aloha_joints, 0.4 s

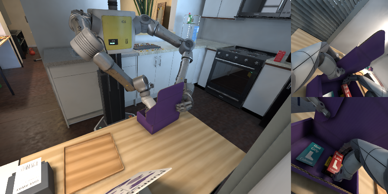R joints 81 26 -123 100 24 -57 128, 607 -9 845, 0 0 -100, 100 7 0, 78, tips 11 3 134, 25 97 135, 6 97 135, -11 91 131. L joints 55 50 -98 85 74 34 81, 680 119 933, -3 -98 -18, -100 3 0, 3, tips 15 -28 134, 25 -48 133, 7 -48 133, -11 -52 132. Torso joints 828. Base. Camera 1098 -416 1397, -69 49 -53, 55 83 5
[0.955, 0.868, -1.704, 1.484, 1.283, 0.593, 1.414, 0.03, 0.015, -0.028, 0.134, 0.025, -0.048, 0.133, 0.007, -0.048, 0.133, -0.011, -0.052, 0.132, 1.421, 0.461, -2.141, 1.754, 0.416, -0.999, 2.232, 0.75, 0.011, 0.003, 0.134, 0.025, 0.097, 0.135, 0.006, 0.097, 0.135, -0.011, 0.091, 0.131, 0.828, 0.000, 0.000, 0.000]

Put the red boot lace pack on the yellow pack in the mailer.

[0.955, 0.868, -1.704, 1.485, 1.283, 0.592, 1.415, 0.00, 0.016, -0.058, 0.124, 0.020, -0.036, 0.127, 0.004, -0.036, 0.124, -0.011, -0.052, 0.132, 1.421, 0.461, -2.142, 1.754, 0.416, -0.999, 2.232, 0.77, 0.011, 0.002, 0.134, 0.025, 0.098, 0.135, 0.006, 0.099, 0.135, -0.011, 0.092, 0.131, 0.828, 0.000, 0.000, 0.000]
